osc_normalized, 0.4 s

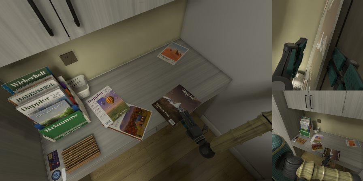R 573 -331 10, 100 -7 1, 1 0 -100, 52. Base. Camera 340 66 909, 52 -20 -83, -46 -89 -7

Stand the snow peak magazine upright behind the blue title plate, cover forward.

[0.060, -0.458, -0.001, -0.002, 0.009, 0.291, 0.06, 0.000, 0.000, 0.000]
